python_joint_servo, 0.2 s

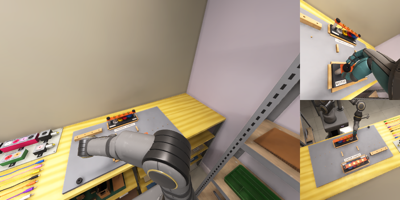R joints -42 6 2 116 -46 63 108, 405 170 95, 4 -4 -100, 76 -65 5, 30, tips 12 18 104, 20 60 106, 5 61 105. Torso joints 507. Base. Camera 20 122 624, 76 -35 -55, -42 -91 0
arm.servo_j([-0.726, 0.103, 0.030, 2.017, -0.805, 1.103, 1.877])
arm.gripper.move(0.030)
arm.move_thumb(0.012, 0.018, 0.104)
arm.move_index(0.020, 0.060, 0.106)
arm.move_middle(0.005, 0.061, 0.105)
torso.move(0.507)
base.move(0.000, 0.000, 0.000)

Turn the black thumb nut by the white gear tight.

arm.servo_j([-0.723, 0.086, 0.030, 2.035, -0.814, 1.079, 1.853])
arm.move_thumb(0.012, 0.017, 0.104)
arm.move_index(0.020, 0.061, 0.106)
